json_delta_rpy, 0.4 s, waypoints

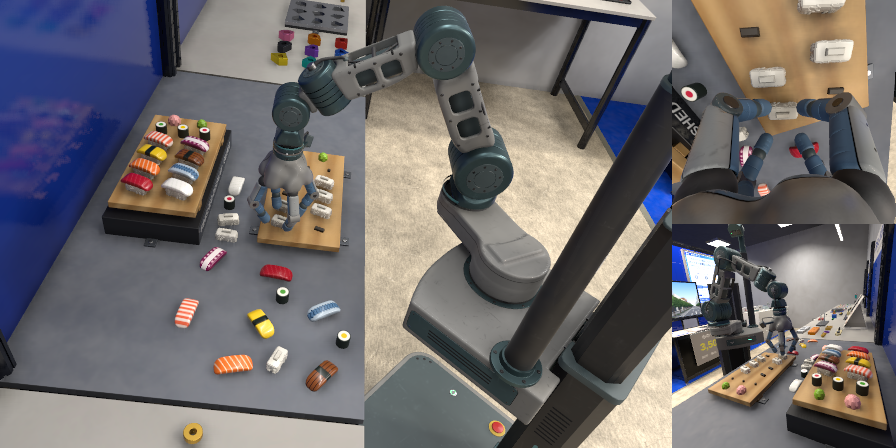R 493 192 872, 0 1 -100, -91 42 0, 52, tips 0 -36 158, 36 0 157, 0 35 157, -36 0 158. Base. Camera -125 830 1660, 44 -60 -67, -72 -68 13

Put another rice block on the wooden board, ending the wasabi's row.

{"arm": {"position": {"x": -72.1, "y": 68.6, "z": 13.1}, "rotation": {"roll": -0.2, "pitch": -0.1, "yaw": -24.9}, "thumb": {"thumb_x": 0.0, "thumb_y": -0.4, "thumb_z": 0.0}, "index": {"index_x": -0.6, "index_y": 0.0, "index_z": -0.3}, "middle": {"middle_x": 0.0, "middle_y": -0.1, "middle_z": 0.7}, "ring": {"ring_x": 0.3, "ring_y": 0.0, "ring_z": 0.0}}}
